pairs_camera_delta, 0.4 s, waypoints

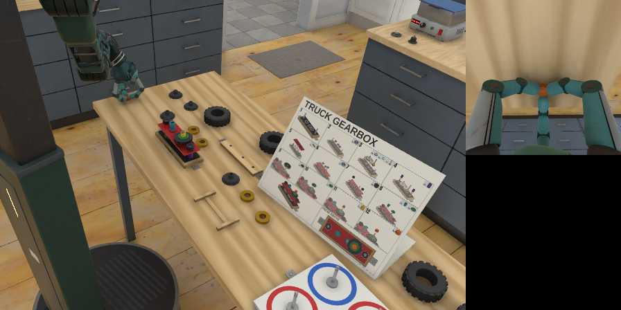R -410 -219 1567, -5 78 63, -100 -1 -7, 14, tips 0 -16 136, 13 7 136, -13 8 136. Base. Camera 836, 5 -78 -63

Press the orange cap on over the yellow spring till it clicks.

position x=+5 y=-12 z=-17 rotation rx=+0.1 ry=+0.7 rz=+0.3 grip=-14 thumb thumb_x=+0 thumb_y=+3 thumb_z=-2 index index_x=-3 index_y=-1 index_z=-2 middle middle_x=+4 middle_y=-3 middle_z=-3 | base forward=+0 left=+0 turn_left=+0.0
